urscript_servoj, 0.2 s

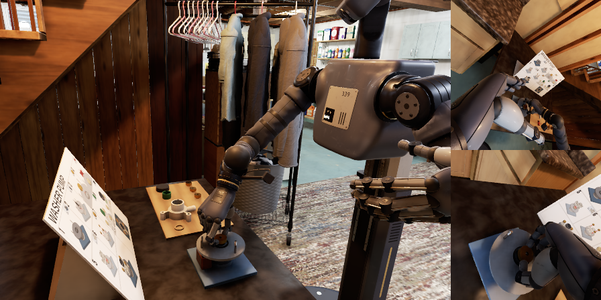R joints 42 8 -63 92 27 -70 25, 505 100 838, 0 0 -100, 75 66 0, 16, tips 17 25 107, 17 67 108, 6 45 62, -10 42 56, -22 41 51. L joints -11 40 63 116 -72 94 -112, 352 407 1144, 22 -97 -11, -88 -25 41, 96, tips 15 12 123, 21 -106 124, 4 -106 125, -13 -107 122, -28 -104 102. Torso joints 711. Base. Camera 696 717 1281, -29 -91 -29, -95 30 3
servoj([0.7365, 0.1402, -1.0943, 1.6005, 0.4642, -1.2153, 0.4331]) # right
rq_move(213) # right
set_thumb([0.017, 0.025, 0.107]) # right
set_index([0.017, 0.067, 0.108]) # right
set_middle([0.006, 0.045, 0.062]) # right
set_ring([-0.010, 0.042, 0.056]) # right
set_little([-0.022, 0.041, 0.051]) # right
servoj([-0.1878, 0.6931, 1.0918, 2.0275, -1.2636, 1.6357, -1.9609]) # left
rq_move(0) # left
set_thumb([0.015, 0.012, 0.123]) # left
set_index([0.021, -0.106, 0.124]) # left
set_middle([0.004, -0.106, 0.125]) # left
set_ring([-0.013, -0.107, 0.122]) # left
set_little([-0.028, -0.104, 0.102]) # left
set_torso([0.711])
set_base([0.000, 0.000, 0.0000])

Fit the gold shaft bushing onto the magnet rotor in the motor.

servoj([0.7296, 0.1397, -1.0982, 1.5882, 0.4595, -1.2026, 0.4305]) # right
rq_move(253) # right
set_thumb([0.017, 0.030, 0.105]) # right
set_index([0.018, 0.059, 0.105]) # right
set_middle([0.006, 0.044, 0.063]) # right
set_ring([-0.010, 0.043, 0.056]) # right
set_little([-0.021, 0.041, 0.050]) # right
servoj([-0.1871, 0.6939, 1.0893, 2.0252, -1.2646, 1.6348, -1.9618]) # left
set_base([0.000, 0.000, -0.0003])
